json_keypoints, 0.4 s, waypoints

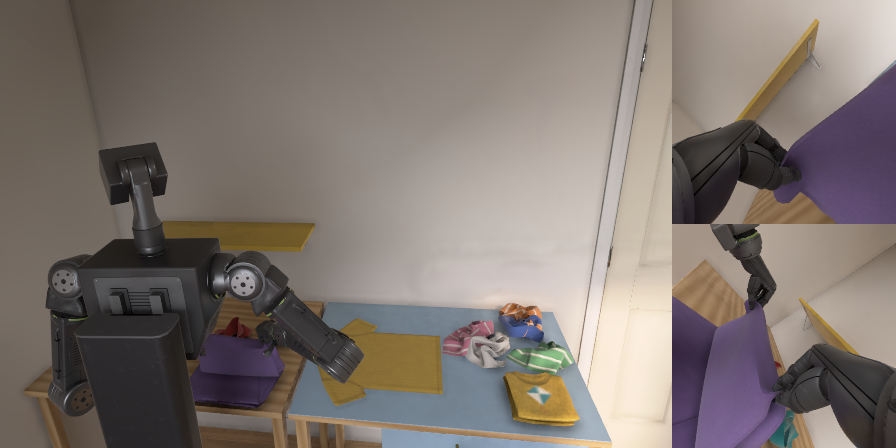R 422 -129 972, 43 18 -88, 54 73 41, 0, tips 8 36 104, 17 44 106, 4 50 105, -10 41 101, -23 40 92. L 445 107 971, 58 9 -81, -81 1 -59, 2, tips 17 -30 106, 16 -47 107, 2 -41 107, -10 -38 102, -24 -40 92. Base. Camera -921 -515 1906, 93 9 -36, 8 -100 -5
{"right": {"points": [370.3, -150.9, 1078.2, 416.5, -136.1, 968.0, 427.3, -121.5, 976.3], "thumb": [8.0, 36.0, 103.7], "index": [16.9, 43.5, 105.9], "middle": [4.1, 49.5, 105.0], "ring": [-9.9, 40.7, 101.3], "little": [-23.4, 40.0, 91.9]}, "left": {"points": [375.0, 96.4, 1068.0, 436.2, 106.8, 964.8, 454.0, 106.6, 977.6], "thumb": [16.8, -29.5, 105.8], "index": [16.3, -47.0, 106.5], "middle": [2.2, -41.1, 106.8], "ring": [-10.3, -38.0, 102.3], "little": [-23.6, -39.5, 91.9]}, "base": [0.0, 0.0, 0.000]}

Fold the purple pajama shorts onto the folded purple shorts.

{"right": {"points": [340.8, -149.1, 1041.6, 386.6, -134.4, 931.2, 397.5, -119.8, 939.5], "thumb": [13.9, 51.0, 97.9], "index": [16.7, 31.0, 100.9], "middle": [3.3, 43.4, 102.3], "little": [-23.3, 40.0, 91.9]}, "left": {"points": [349.5, 97.7, 1034.6, 406.3, 109.8, 929.2, 423.1, 109.4, 940.1], "thumb": [14.5, -49.8, 98.5], "index": [16.4, -35.2, 102.3], "middle": [4.0, -33.3, 102.8], "ring": [-10.2, -37.7, 102.2], "little": [-23.5, -39.5, 91.9]}, "base": [0.0, -0.2, 0.000]}
